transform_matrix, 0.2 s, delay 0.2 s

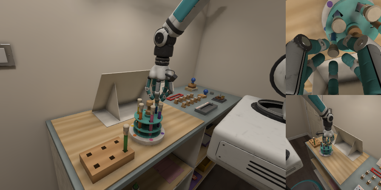R 465 -4 192, 1 -1 -100, 98 22 1, 32, tips 0 -24 147, 23 -7 147, 14 19 147, -14 19 147, -23 -8 147. Base. Camera 111 480 420, 64 -69 -35, -71 -70 8
matrix: -0.218 0.976 0.010 0.465 0.976 0.218 -0.014 -0.004 -0.016 0.007 -1.000 0.192; gripper: 0.032; thumb: 0.000 -0.024 0.147; index: 0.023 -0.007 0.147; middle: 0.014 0.019 0.147; ring: -0.014 0.019 0.147; little: -0.023 -0.008 0.147
base: 0.000 0.000 0.000

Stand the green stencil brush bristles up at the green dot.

matrix: -0.218 0.976 0.009 0.452 0.976 0.218 -0.014 0.045 -0.016 0.006 -1.000 0.220; gripper: 0.033; thumb: 0.000 -0.025 0.147; index: 0.024 -0.008 0.147; ring: -0.015 0.020 0.147
